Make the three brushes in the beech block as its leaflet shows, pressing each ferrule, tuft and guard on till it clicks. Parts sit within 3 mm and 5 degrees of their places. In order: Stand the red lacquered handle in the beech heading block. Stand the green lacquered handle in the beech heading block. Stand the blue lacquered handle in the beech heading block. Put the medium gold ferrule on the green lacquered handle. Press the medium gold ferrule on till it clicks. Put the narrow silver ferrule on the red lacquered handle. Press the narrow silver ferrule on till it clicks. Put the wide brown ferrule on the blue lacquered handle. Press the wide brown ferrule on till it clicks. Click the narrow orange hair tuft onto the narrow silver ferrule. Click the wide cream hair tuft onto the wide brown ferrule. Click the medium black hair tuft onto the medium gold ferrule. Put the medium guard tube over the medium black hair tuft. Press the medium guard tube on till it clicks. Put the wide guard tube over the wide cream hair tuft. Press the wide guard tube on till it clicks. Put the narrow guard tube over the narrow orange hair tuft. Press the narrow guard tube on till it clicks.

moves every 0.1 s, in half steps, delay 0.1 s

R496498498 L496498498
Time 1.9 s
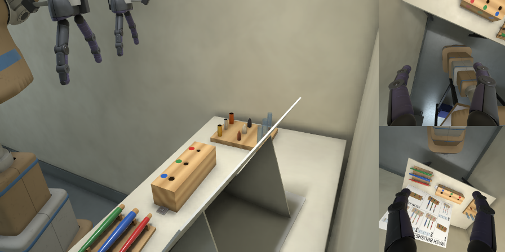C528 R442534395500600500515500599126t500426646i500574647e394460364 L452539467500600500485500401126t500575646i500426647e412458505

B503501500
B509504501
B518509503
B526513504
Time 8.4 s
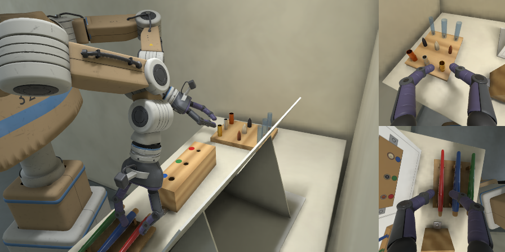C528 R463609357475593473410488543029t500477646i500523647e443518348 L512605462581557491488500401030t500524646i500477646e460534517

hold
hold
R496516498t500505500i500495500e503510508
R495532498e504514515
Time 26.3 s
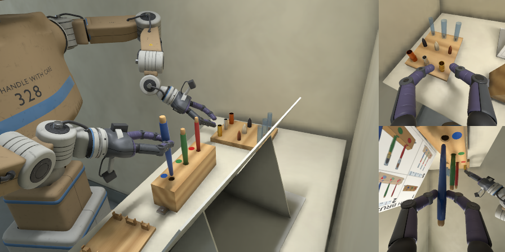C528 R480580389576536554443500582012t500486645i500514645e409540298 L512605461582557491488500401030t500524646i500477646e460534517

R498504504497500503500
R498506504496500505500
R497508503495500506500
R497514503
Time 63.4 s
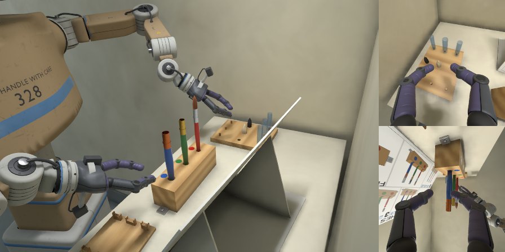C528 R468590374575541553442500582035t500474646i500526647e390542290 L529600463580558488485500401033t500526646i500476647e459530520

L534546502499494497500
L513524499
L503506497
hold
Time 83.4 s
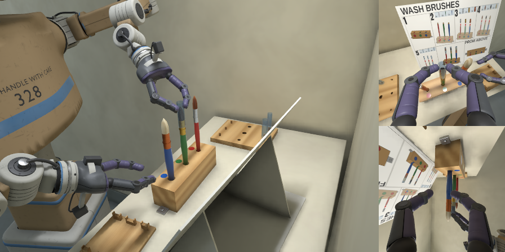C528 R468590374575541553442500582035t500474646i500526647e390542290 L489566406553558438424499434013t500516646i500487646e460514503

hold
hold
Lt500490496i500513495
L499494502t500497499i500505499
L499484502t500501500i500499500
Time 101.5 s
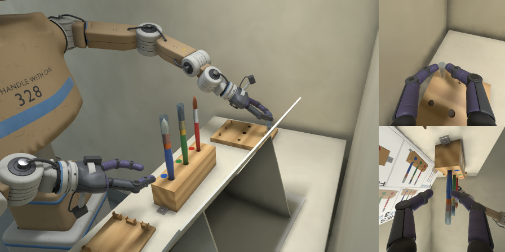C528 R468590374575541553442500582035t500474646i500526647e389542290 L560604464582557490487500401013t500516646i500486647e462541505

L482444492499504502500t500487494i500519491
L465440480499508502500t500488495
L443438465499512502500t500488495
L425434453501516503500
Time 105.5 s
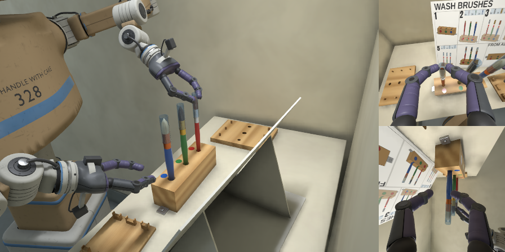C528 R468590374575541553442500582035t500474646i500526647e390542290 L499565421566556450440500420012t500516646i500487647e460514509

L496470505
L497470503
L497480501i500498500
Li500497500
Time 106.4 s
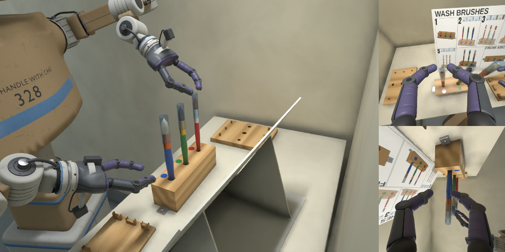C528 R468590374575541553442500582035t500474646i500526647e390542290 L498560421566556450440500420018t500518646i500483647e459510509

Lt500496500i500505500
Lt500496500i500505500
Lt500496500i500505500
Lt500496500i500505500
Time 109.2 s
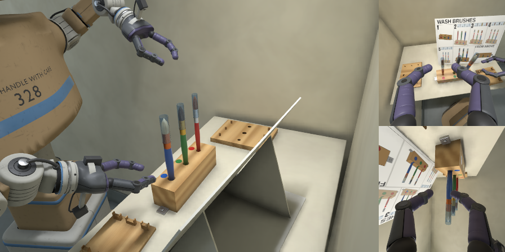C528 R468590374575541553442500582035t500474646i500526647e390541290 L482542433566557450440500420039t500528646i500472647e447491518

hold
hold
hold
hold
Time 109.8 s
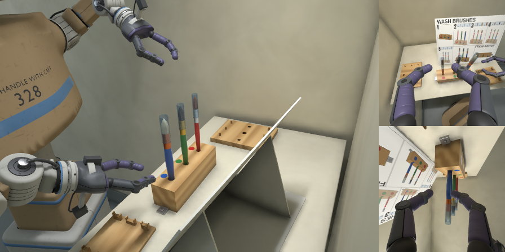C528 R468590374575541553442500582035t500474646i500526647e390541290 L482542433566557450440500420039t500528646i500472647e447491518

done
